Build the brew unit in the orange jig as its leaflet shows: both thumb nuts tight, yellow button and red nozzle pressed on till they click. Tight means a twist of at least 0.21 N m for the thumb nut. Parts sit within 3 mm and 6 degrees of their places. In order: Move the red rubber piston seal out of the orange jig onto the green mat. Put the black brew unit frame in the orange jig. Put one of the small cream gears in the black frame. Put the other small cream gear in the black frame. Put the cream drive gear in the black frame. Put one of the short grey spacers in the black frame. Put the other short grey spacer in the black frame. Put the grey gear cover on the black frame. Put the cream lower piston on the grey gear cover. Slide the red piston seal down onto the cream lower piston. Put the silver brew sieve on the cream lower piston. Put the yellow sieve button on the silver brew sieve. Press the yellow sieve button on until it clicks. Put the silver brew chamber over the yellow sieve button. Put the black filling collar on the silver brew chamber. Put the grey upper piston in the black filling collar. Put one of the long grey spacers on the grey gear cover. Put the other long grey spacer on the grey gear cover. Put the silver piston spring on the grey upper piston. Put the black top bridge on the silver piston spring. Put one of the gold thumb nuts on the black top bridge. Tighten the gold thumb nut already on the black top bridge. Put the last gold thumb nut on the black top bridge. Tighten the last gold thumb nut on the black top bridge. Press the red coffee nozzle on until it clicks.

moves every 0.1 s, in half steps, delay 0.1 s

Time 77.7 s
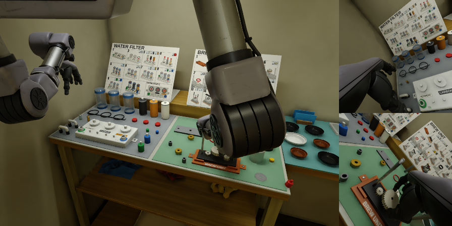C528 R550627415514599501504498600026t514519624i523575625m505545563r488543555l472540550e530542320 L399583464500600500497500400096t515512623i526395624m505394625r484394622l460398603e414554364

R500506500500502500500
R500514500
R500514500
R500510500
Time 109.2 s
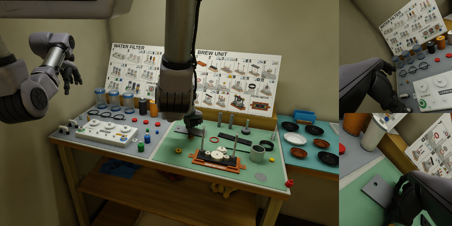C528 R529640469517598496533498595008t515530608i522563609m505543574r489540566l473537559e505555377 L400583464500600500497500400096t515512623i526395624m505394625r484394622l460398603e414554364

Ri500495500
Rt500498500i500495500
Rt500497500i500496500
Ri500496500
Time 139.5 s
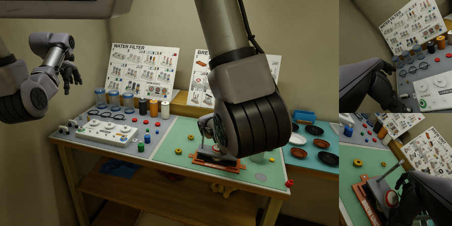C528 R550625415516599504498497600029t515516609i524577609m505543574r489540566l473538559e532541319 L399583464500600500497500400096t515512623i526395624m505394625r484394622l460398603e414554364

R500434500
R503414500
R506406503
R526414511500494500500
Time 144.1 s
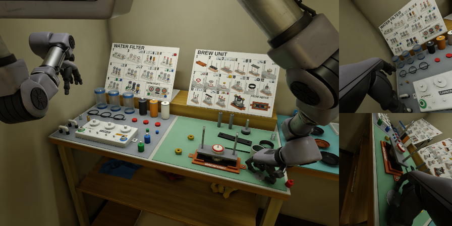C528 R586642396513599511448497585020t516522608i523571609m505543572r489540564l473538558e567528336 L400583464500600500497500400096t515512623i526395624m505394625r484394622l460398603e414554364

Rt500503500m500500497r500500497
Rm500500497r500500497l500500498
Rm500500497r500500497l500500498
R500498497
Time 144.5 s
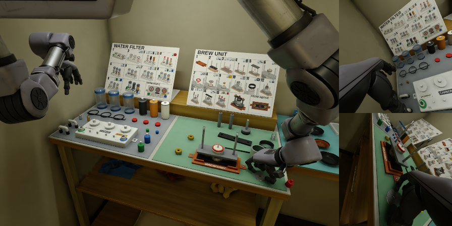C528 R586642396513599511448497585020t515522608i523571609m505543568r489540560l473538555e567528336 L400583464500600500497500400096t515512623i526395624m505394625r484394622l460398603e414554364

R500490497i500496499m500500497r500501498l500501498
R501478499
R503464500t501505499i500495498m500501498r500501499l500501498
R501448513500502500500
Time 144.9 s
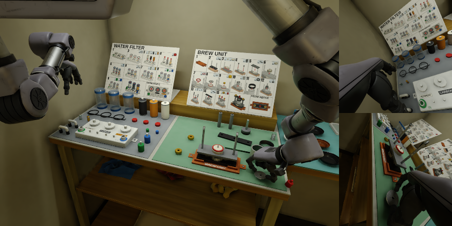C528 R586638395513599511448498585020t515522608i523570609m505544565r488541558l473539553e570523333 L399583464500600500497500400096t515512623i526395624m505394625r484394622l460398603e414554364

R500430535500506500500
R501420557500508500500
R500418571500510500500
R500420576500512500500
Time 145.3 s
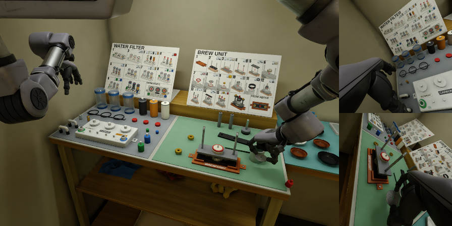C528 R586621406514599509453498588020t515522609i523570609m505544565r488541558l473539552e578511332 L400583464500600500497500400096t515512623i526395624m505394625r484394622l460398603e414554364

R498418578503512500500
R490424569503512500500
R476432557501512499500
R461442547501514499500
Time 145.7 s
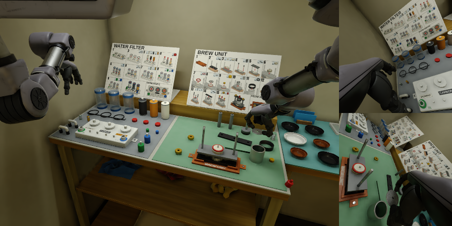C528 R584605421514599508460498592020t516522609i523570609m505544565r488541558l473539552e582505334 L400583464500600500497500400096t515512623i526395624m505394625r484394622l460398603e414554364

R434462523500516500500
R409480499501518501500
R396498479503518500500t500504499i500496499r500501499l500501500
R401512469501516499500
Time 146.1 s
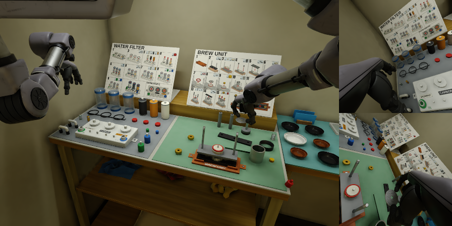C528 R566599422515599507472498596019t516523609i523569609m505544565r488542558l472539552e573513325 L400583464500600500497500400096t515512623i526395624m505394625r484394622l460398603e414554364

R411530468500514500500
R422548471501510501500i500497499
R453562484501506501500t501503499r500500501
R483568494t501502499i500498499m500500502r500499502l500499501
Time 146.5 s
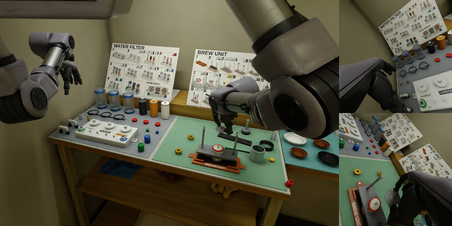C528 R550609416516599506480497598019t515523609i523570610m505544565r488542557l472540552e546531315 L399583464500600500497500400096t515512623i526395624m505394625r484394622l460398603e414554364

R501566499l500499502
R501558499t500502499m500500502r500499502
R500534500
R500510500
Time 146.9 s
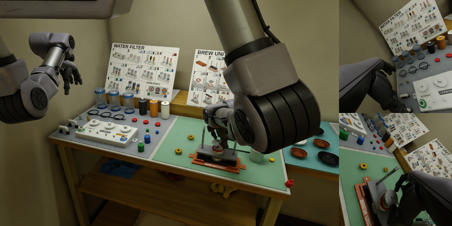C528 R550621416516599506480497598019t516523608i523570609m505544567r488541560l473539554e538538318 L399583464500600500497500400096t515512623i526395624m505394625r484394622l460398603e414554364

hold
hold
R506506500497500500500
R510512502
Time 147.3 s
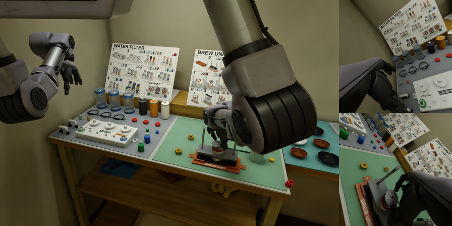C528 R550621416516599505480498598019t515523608i523570609m505544567r488541560l473539554e539538318 L399583464500600500497500400096t515512623i526395624m505394625r484394622l460398603e414554364

R507514502497500500500
R500512500
hold
R500502500
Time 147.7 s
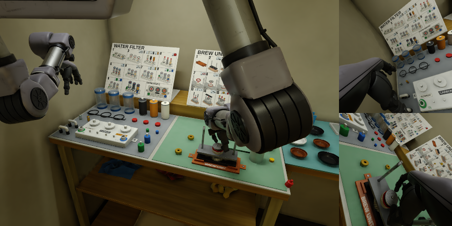C528 R551624416516599504480499598019t515523608i523570609m505544567r488541560l473539554e538539320 L399583464500600500497500400096t515512623i526395624m505394625r484394622l460398603e414554364

hold
hold
R500504500
R500506500
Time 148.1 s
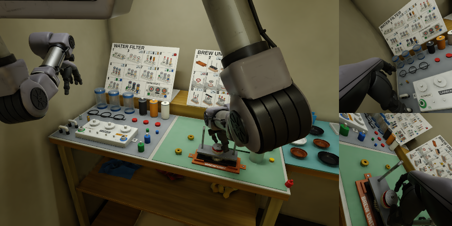C528 R551624416516599504480499598019t515523608i523570609m505544567r488541560l473539554e538539320 L400583464500600500497500400096t515512623i526395624m505394625r484394622l460398603e414554364

R500506500
R500504500m500500501
Rt500501500i500499500
Rt500499500i500501500m500500499
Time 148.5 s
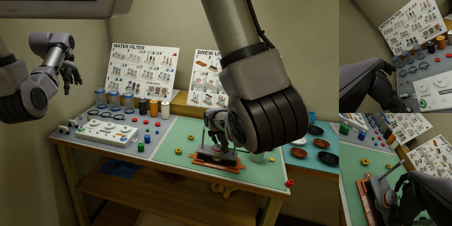C528 R551625416516599504480499598019t515523608i523570609m505544568r488541560l473539554e538539320 L399583464500600500497500400096t515512623i526395624m505394625r484394622l460398603e414554364

Rm500500499
Rt500498500i500502500
Rt500496500i500505500m500499503r500499503l500499502
Rt500493502i501508502m500499505r500499504l500499504
Rt500494502m500500506r500499504l500499504
Rr500500503
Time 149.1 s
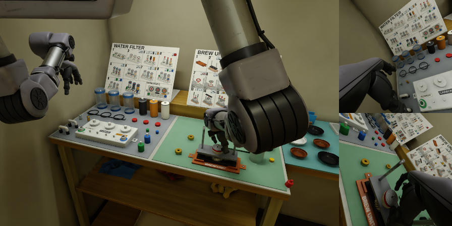C528 R551625416516599504480499598028t515517609i524577611m505543571r489540563l473538557e538539320 L399583464500600500497500400096t515512623i526395624m505394625r484394622l460398603e414554364

Rl500500502
Rm500500501
Rr500500501
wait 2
R500468500
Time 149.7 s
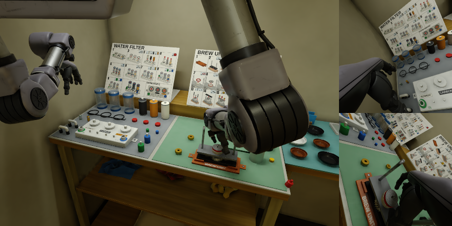C528 R551625416516599504480499598032t515514610i524579611m505544574r489540566l473538560e538539320 L399583464500600500497500400096t515512623i526395624m505394625r484394622l460398603e414554364

R500434500
R501410499
R503402500
R517402501500502500500
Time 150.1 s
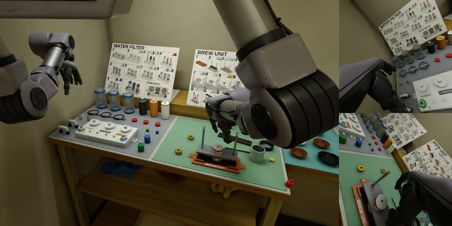C528 R551607416516599504480499598032t515514610i524579611m505544574r489540566l473538560e549530315 L399583464500600500497500400096t515512623i526395624m505394625r484394622l460398603e414554364

R534418501500504500500t500501498i500498498
R562464503500506500500t500505498i499495498
R586510502500506500500t500508499i499492499
R598532500500508500500t500509500i499495500
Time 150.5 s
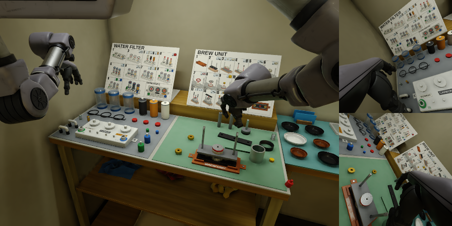C528 R564598416516599504484499599025t515519608i523573610m505544574r489540566l473538560e571512320 L400583464500600500497500400096t515512623i526395624m505394625r484394622l460398603e414554364

R600534500501508499500t500505500i499495500
R602536501501508499500i499496500
R599536501501510499500
R598536500501510499500t500501500
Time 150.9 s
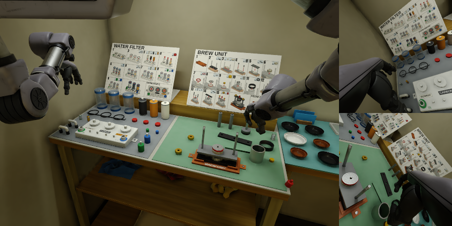C528 R586606416516599503491498600017t515524609i523568610m505544574r489540566l473538560e576510326 L400583464500600500497500400096t515512623i526395624m505394625r484394622l460398603e414554364

R599538501501508499500t500499499i500498499r500500499
R592546502500508497500t501502499i500496498m500500497r500500497l500500497
R579558500500508497500t500501500i500501500m500500501r500500501l500499500
R550572501i500502501m500500501r500500501l500500501
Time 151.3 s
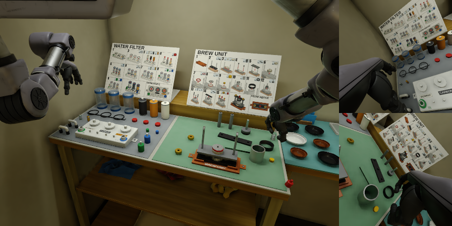C528 R606616416517599503497498600014t516525608i523565608m505544573r489540565l473537558e574518333 L400583464500600500497500400096t515512623i526395624m505394625r484394622l460398603e414554364

R520580501
R503580500
R499568501
R499536501
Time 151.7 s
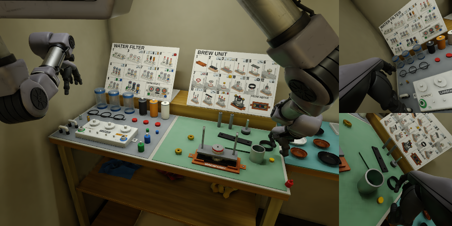C528 R608632416517598503497497600015t516525608i523567610m505544574r489540566l473538560e567530342 L399583464500600500497500400096t515512623i526395624m505394625r484394622l460398603e414554364

R500512500
hold
hold
R487518501
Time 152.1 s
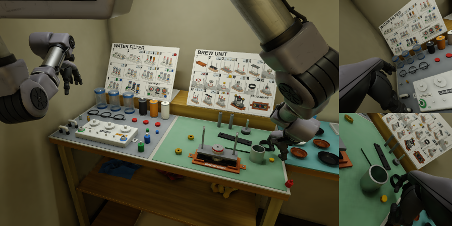C528 R608634416517598503497498600015t516525608i523567610m505544574r489540566l473538560e566531344 L400583464500600500497500400096t515512623i526395624m505394625r484394622l460398603e414554364

R479534501
R483540499
R497534500
R500522500
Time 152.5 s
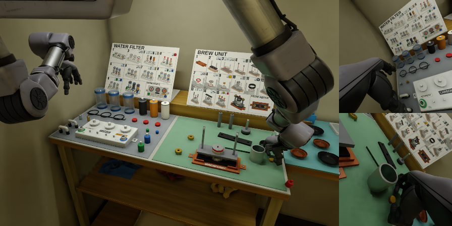C528 R605641416517598503497498600015t515525608i523567610m505544574r489540566l473538560e562536348 L399583464500600500497500400096t515512623i526395624m505394625r484394622l460398603e414554364

R500510500
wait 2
Rt500502501i500499501
Rt500505501i500496501
hold
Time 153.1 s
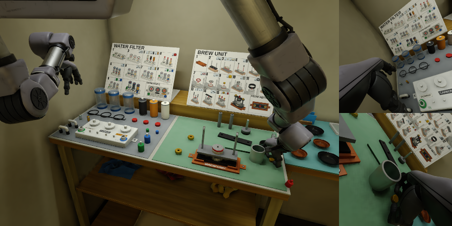C528 R605642417517598503497498600015t516526608i523567609m505544574r489540566l473538560e562536350 L400583464500600500497500400096t515512623i526395624m505394625r484394622l460398603e414554364

Ri500495500
Rt500502500i500495500
Ri500495500
Rt500502500i500496500
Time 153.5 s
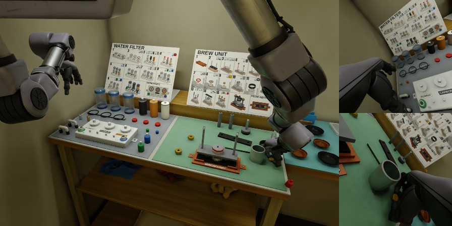C528 R605642417517598503497498600008t516530608i522561609m505544574r489540566l473538560e562536350 L400583464500600500497500400096t515512623i526395624m505394625r484394622l460398603e414554364

Rt500503500i500496500
Rt500500499i500499500
Rt501502499i500498499m500500498r500500498l500500498
Rt501504498i500497498m500500497r500500497
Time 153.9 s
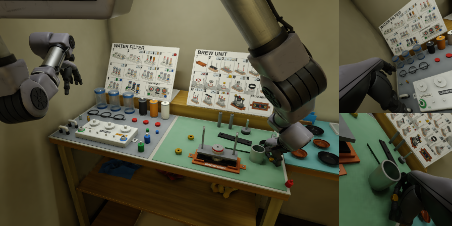C528 R605642417517598503497498600007t515530608i522559609m505544574r489540566l473538560e562536350 L400583464500600500497500400096t515512623i526395624m505394625r484394622l460398603e414554364

Rm500500497r500500497l500500497
Rt500505499i499495499m500500497r500500497
Rm500500497r500500497l500500498
Rm500500497r500500497l500500498
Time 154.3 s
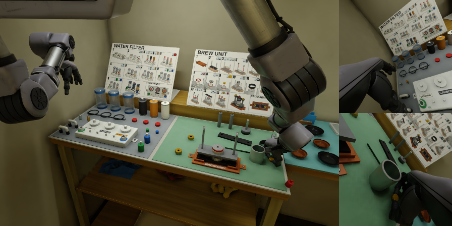C528 R605642417517598503497498600005t515531607i522559609m505544570r489540562l473538556e562536350 L400583464500600500497500400096t515512623i526395624m505394625r484394622l460398603e414554364

R500500497t501504499m500500497r500500497l500500498
R500494497
R500486497m500500497r500501498l500501498
R500474500t501503499i500497498l500501498
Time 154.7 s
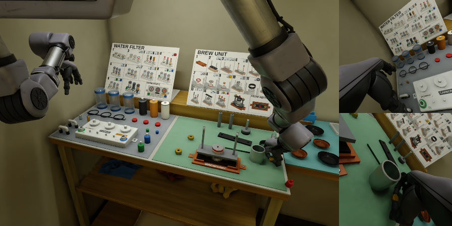C528 R605642416517598503497498600005t515531608i522558609m505544566r489540558l473538554e562536348 L399583464500600500497500400096t515512623i526395624m505394625r484394622l460398603e414554364

R499460501t501502500i500498499r500502500
R494438500m500500501r500501501l500501500
R483420499m500500502r500500502l500500501
R462414500t501503499m500500502
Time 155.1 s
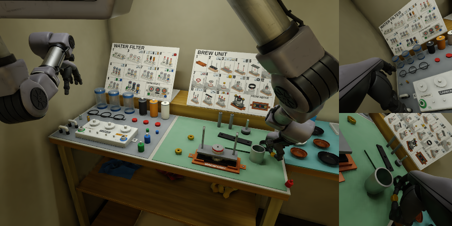C528 R604630416518598502497498600006t515530609i522559609m505544565r488542558l473539553e566529337 L399583464500600500497500400096t515512623i526395624m505394625r484394622l460398603e414554364

R442418502i500497498
R431420501t501504498r500500499
R426422500t501505498i500496498m500501498l500501499
R422430498r500501498
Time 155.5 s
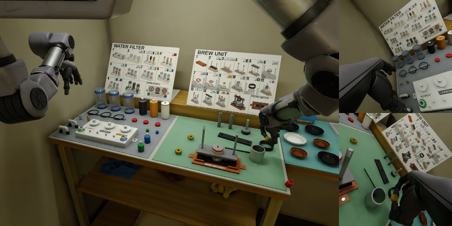C528 R592612416518598502497498600006t515531608i522559609m505544567r488542559l473539554e572516326 L399583464500600500497500400096t515512623i526395624m505394625r484394622l460398603e414554364

R418436499m500501497r500501498l500501498
R412452499t501505498i500495498r500501498
R404468499
R400490497
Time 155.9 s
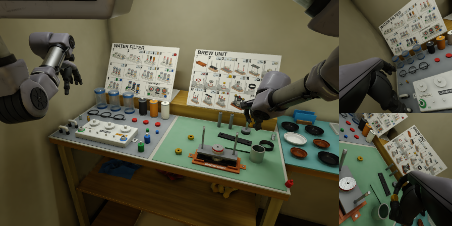C528 R573600416518598503497498600006t515531608i522558609m505545563r488543556l472540552e571512321 L400583464500600500497500400096t515512623i526395624m505394625r484394622l460398603e414554364

R401510499t501504499i500496498
R412536499
R429556500t501502500i500497499m500499502r500499502l500500501
R460564501m500499503r500499503l500499502
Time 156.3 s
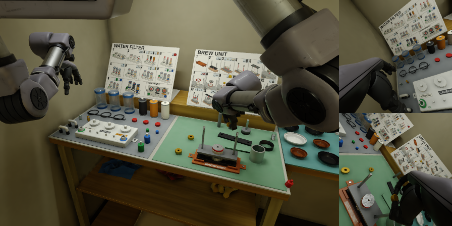C528 R553604416518598503498498600006t515531608i522558609m505545563r488543556l472540551e543532314 L399583464500600500497500400096t515512623i526395624m505394625r484394622l460398603e414554364

R486566499t500503499m500499503l500499502
R501560499m500500502r500499502l500499502
R501554499
R500534500m500500501
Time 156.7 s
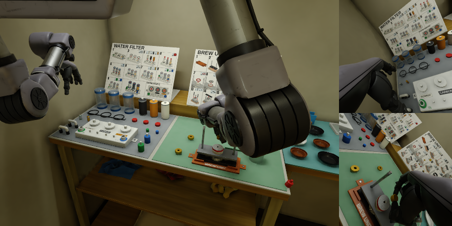C528 R550618416518598502497498600006t515531608i522559610m505544567r488541560l473539554e533539317 L400583464500600500497500400096t515512623i526395624m505394625r484394622l460398603e414554364

Rt501503499
hold
hold
R500506500501502499500
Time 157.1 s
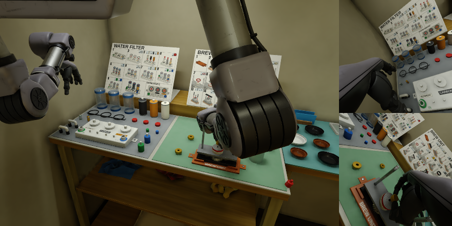C528 R550621416517598503497498600006t515531608i522559610m505544568r488541560l473539554e532540318 L400583464500600500497500400096t515512623i526395624m505394625r484394622l460398603e414554364

R501512499
R500512500503500500500
R501508501
hold
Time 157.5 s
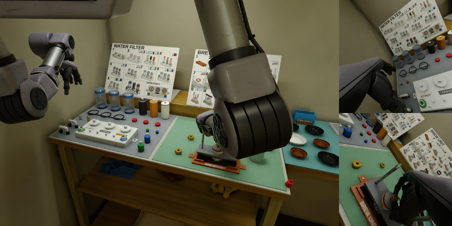C528 R550623416518598504498496600006t515531608i522559610m505544568r488541560l473539554e531541318 L400583464500600500497500400096t515512623i526395624m505394625r484394622l460398603e414554364

R500502500
hold
hold
R500502500
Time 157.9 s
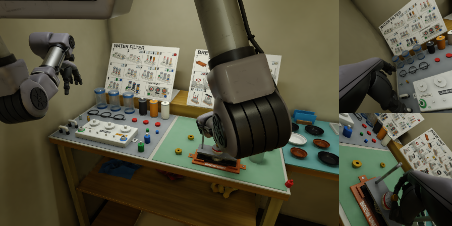C528 R550623416518598504498496600006t515531608i522559610m505544568r488541560l473539554e531541318 L399583464500600500497500400096t515512623i526395624m505394625r484394622l460398603e414554364

R500504500
R500504500
Rt501502499i500498499
Rt500501500i500499500
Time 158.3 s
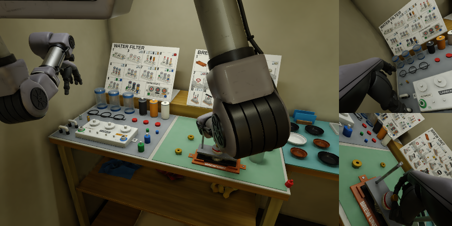C528 R550624416518598504498496600006t515531608i522559610m505544568r488541560l473539554e531541319 L399583464500600500497500400096t515512623i526395624m505394625r484394622l460398603e414554364

Rt500499500i500501500
hold
Rt500499500i500501500
Rt500499500i500501500
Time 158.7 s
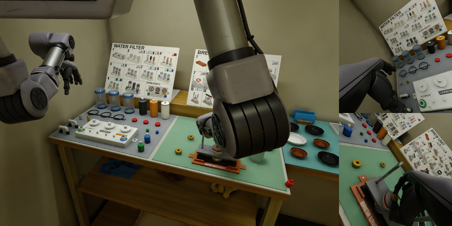C528 R550624416518598504498496600008t515529609i522560610m505544568r488541560l473539554e531541319 L399583464500600500497500400096t515512623i526395624m505394625r484394622l460398603e414554364

Rt500497500i500503500
Rt500494500i501508500m500500502r500500502l500500502
Rt500492501i501510500m500500504r500499504l500499503
Rt501495500m500500505r500499504l500499504
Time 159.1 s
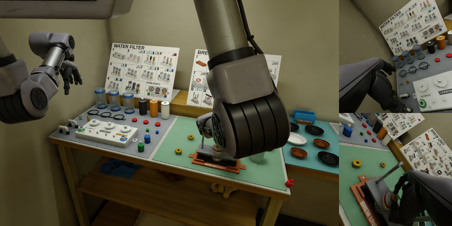C528 R550624416518598504498496600015t515525609i523566610m505544569r489541561l473539556e531541319 L399583464500600500497500400096t515512623i526395624m505394625r484394622l460398603e414554364

Rm500500504r500500503
Rt500500499r500500502
Rl500500501
Rm500500501r500500501
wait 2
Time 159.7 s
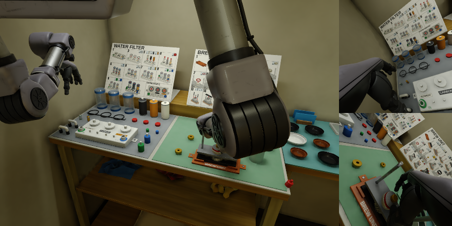C528 R550624416518598504498496600021t515521608i523571610m505544574r489540566l473538559e531541319 L399583464500600500497500400096t515512623i526395624m505394625r484394622l460398603e414554364

R500484500
R500462500
R500440500
R500426500
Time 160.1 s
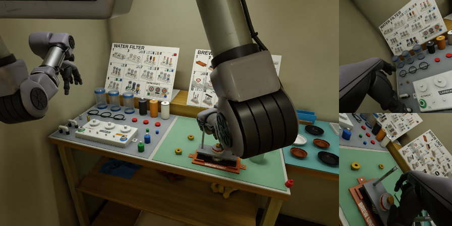C528 R550617416518598504498496600021t515521608i523571610m505544574r489540566l473538559e534538316 L399583464500600500497500400096t515512623i526395624m505394625r484394622l460398603e414554364

R500426500
R500440500
R500468500
R500488500
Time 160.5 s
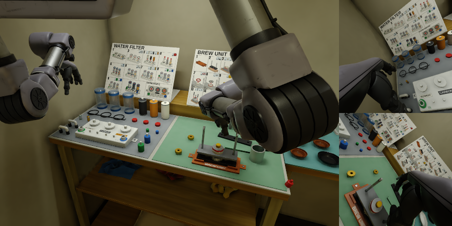C528 R550604416518598504498496600021t515521608i523571610m505544574r489540566l473538559e541532313 L400583464500600500497500400096t515512623i526395624m505394625r484394622l460398603e414554364

hold
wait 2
Rt513508503i501508503m500500505r500500502
Rt535525501i503530508m500511532r500499516l500499506
Rt546544490i505555498m500554550r499525547l499507528
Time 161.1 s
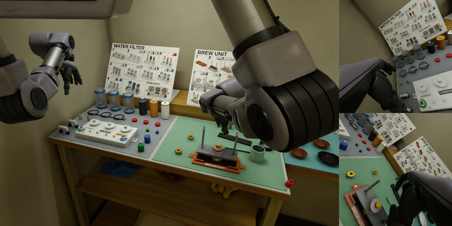C528 R550604416518598504498496600019t524526611i524577613m505543579r489540568l473538560e541532312 L399583464500600500497500400096t515512623i526395624m505394625r484394622l460398603e414554364

Rt535558474i506557484m500597527r494577546l492543543
Rt504559465i504534484m500594491r492597515l484578521
Rt491538475i502515489r493571485l484574494
Rt489515490i500503497m500511492r497528483l493534488
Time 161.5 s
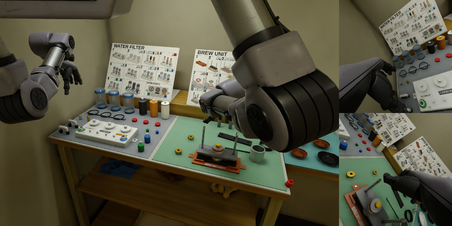C528 R550604416518598504498496600032t567594580i530639602m505645611r482626614l461598602e541532313 L399583464500600500497500400096t515512623i526395624m505394625r484394622l460398603e414554364

Rt495501501i499491509m500491507r499508492l498508493
Rt496487509i496462525m500453521r502483511l502493505
Rt490473512i493430527m500412500r507430513l509460513
Rt478461508i492423512m500414466r508405479l515428493
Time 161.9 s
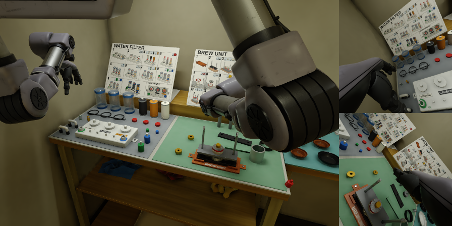C528 R550604416518598504498496600006t556594582i527615620m505616624r482627612l458612595e541532312 L400583464500600500497500400096t515512623i526395624m505394625r484394622l460398603e414554364

Rt468458497i495449500m500449454r505429452l513435466
Rt475469493i498480497r501474455l506467458
Ri500496499
Rt492494495i500503500m500499494r500500493
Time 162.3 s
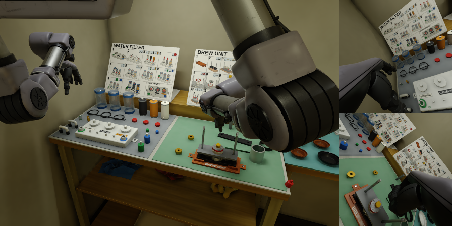C528 R550604416518598504498496600000t531552586i520539621m505544580r489540570l473538564e541532312 L400583464500600500497500400096t515512623i526395624m505394625r484394622l460398603e414554364

R501502501500502500500t493495496m500500495l500500497
R501510501500512506500t494494496m500500496l500500499
R500518500500520511500t494494496i501513507
R501520499498524513500t495493496i501515508
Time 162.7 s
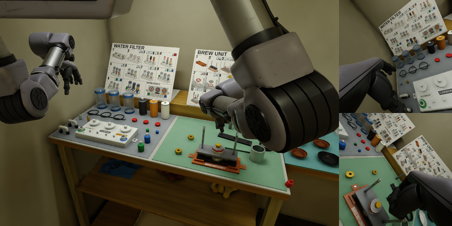C528 R550605416515599503504496600000t531550586i519529614m505544574r489540566l473538560e540534313 L399583464500600500497500400096t515512623i526395624m505394625r484394622l460398603e414554364

R503522500498526513500i501514507
R501522501501526513500t495492495i501515508
R501522499501524513500t496493495i501515508
R501528499500520511500t496494495i501517509
